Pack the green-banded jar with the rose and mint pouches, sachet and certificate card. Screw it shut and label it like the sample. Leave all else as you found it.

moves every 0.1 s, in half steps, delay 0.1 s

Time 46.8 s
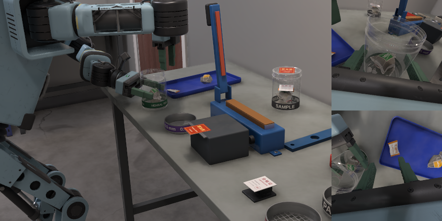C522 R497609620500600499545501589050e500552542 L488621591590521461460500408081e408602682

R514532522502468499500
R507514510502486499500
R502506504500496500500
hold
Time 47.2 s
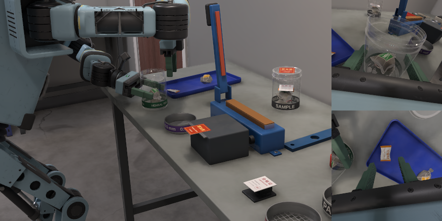C522 R499615625500600500525500597050e500556547 L488621591590521461460500408081e408602682

hold
R499510498500506500500
R500524500500514500500
R501542502500526500500
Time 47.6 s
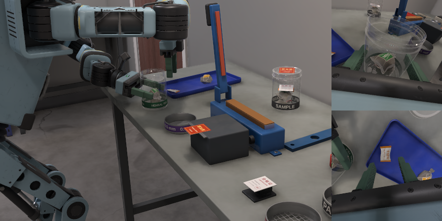C522 R499617625500600500528500596050e500556547 L488621591590521461460500408081e408602682

R504554503500532500500
R501556502500528500500
R500548500500518500500e498516505
R500532500
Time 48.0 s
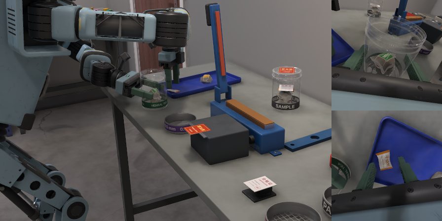C522 R500628625500600500547500588050e500562548 L488621591590521461460500408081e408602682

R500518500502502499460
R500508500499502498460
R500502500500502500463
R501500502500500500500
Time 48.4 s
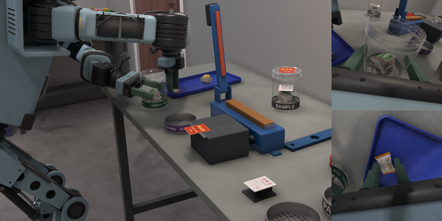C522 R500631625500600500549500587024e499563549 L488621591590521461460500408081e408602682

R502500499500498500500
hold
hold
hold
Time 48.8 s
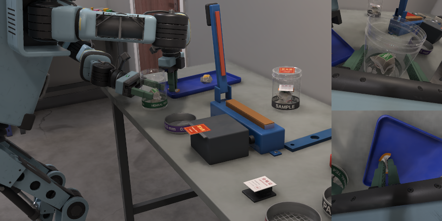C522 R500631625500600500549500587007e500563549 L488621591590521461460500408081e408602682

R500492500
R499480498
R498458496500504500500
R496440488500510500500
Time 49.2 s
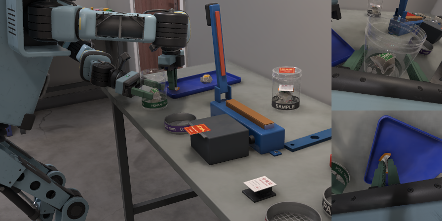C522 R499628625500600500549500587007e500562548 L488621591590521461460500408081e408602682

R492426477500522500500
R485420463500534500500
R481416451500544500500
R478416441500550500500
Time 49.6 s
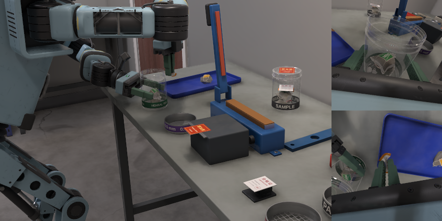C522 R497612619500600500565500576007e500556542 L488621591590521461460500408081e408602682

R472424433498554501500e490458438
R465438428498556501500e485466438
R459458427498554501500e483482432
R456476428500548500500e479488430
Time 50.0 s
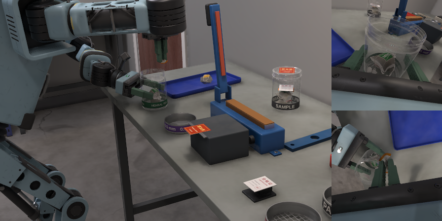C522 R491597604501600500589499545007e498548529 L488621591590521461460500408081e408601682

R463490443498536501500e482494448
R475496461498524501500
R488502481
hold
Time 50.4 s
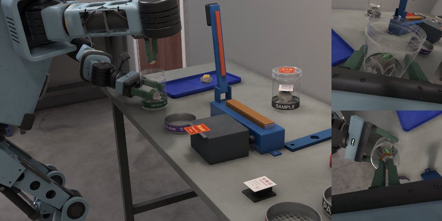C522 R484595593500600500597500523007e494546517 L488621591590521461460500408081e408602682

hold
hold
hold
hold
R500510500
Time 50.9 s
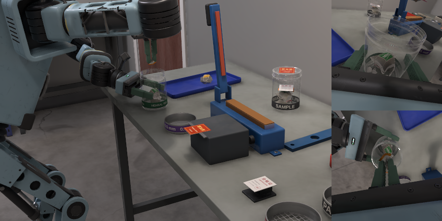C522 R484595593500600500597500523007e494546517 L488621591590521461460500408081e408602682

R500522500
R501538497
R501550497
R499556498
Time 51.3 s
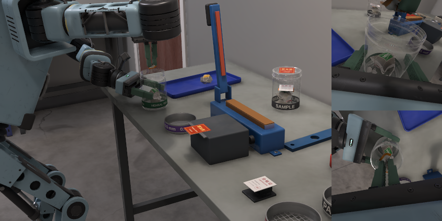C522 R484600593500600499597500523007e494548516 L488621591590521461460500408081e408602682

R500556500
R500554500
R500548500
R500536500
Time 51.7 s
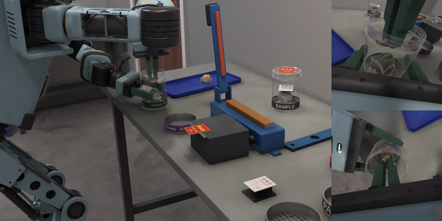C522 R484612593500600499597500523007e494554516 L488621591590521461460500408081e408602682

R500522500
R500510500
R500502500500502500525
R500500500
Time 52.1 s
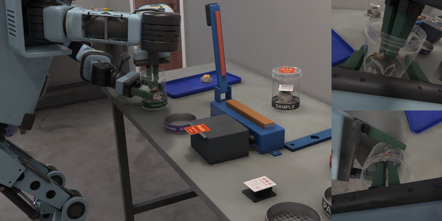C522 R484617593500600500597500523007e494556517 L488621591590521461460500408081e408602682

hold
hold
hold
hold
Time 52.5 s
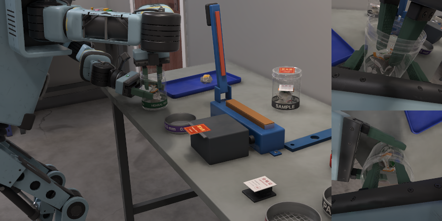C522 R484617593500600500598500522032e494556517 L488621591590521461460500408081e408602682

R500488500
R500474500
R502454499e500478496
R502438499e500468496
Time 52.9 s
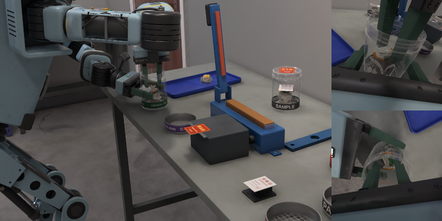C522 R484614593500600500598500522032e494555516 L488621591590521461460500408081e408602682

R504430495e498468492
R507434487502504499500e493474486
R513450468501510497500e484484465
R521466446502514495525e470492443
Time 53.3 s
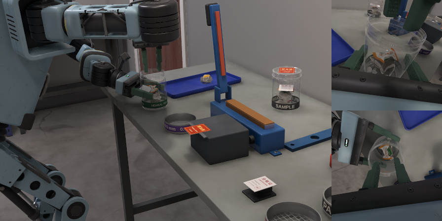C522 R484601592501600500598499521032e493549514 L488621591590521461460500408081e408602682

R530484423503520494500e452498417
R537498406503526494500e435504401
R538506401505528493500
R539506398505530493500
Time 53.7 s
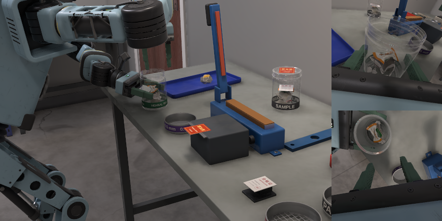C522 R490596576505600502600495506057e483548498 L488621591590521461460500408081e408602682

R539506398505530493500
R540506400505528493500
R541506397505528493500
R541506397507528492500
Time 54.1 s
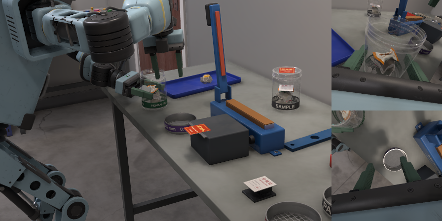C522 R499597554511599505598490485057e464550480 L488621591590521461460500408081e408602682

R539506398507528492500e420512459
R540506400507528492500
R542506399508528494500
R541506397508528494500
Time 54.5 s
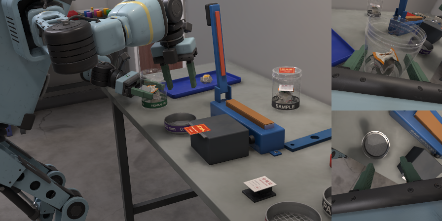C522 R508599533518598508592486464057e447552470 L488621591590521461460500408081e408602682

R539508398508528494500e452510487
R539510398510528493500e459514490
R540512400510528493500e467510493
R537514399511528494500e475506495
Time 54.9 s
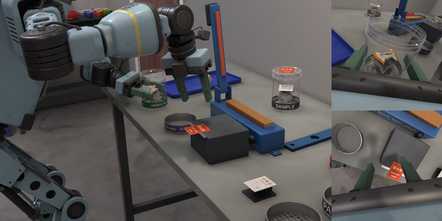C522 R516600510524597511582486445057e436554467 L488621591590521461460500408081e408602682

R535518398511528494500e485510497
R535520398511528494500e493510499
R536522400511528494500e500508500
R533526399511528494500e504510500
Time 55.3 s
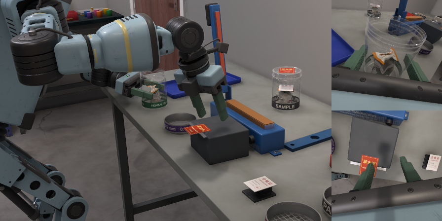C522 R524604489530594513568489428057e432556466 L488621591590521461460500408081e407601682

R533526399512526493500e511508503
R531528400513526495500e519510506
R531528405512526496500e531514508
R530524414512524496500
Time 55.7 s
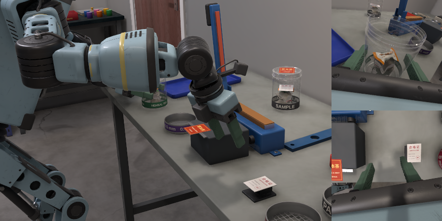C522 R531610467536592516552494415057e434558467 L488621591590521461460500408081e408602682

R522518434510518497500
R514512459505512497500
R509504482
R502502495
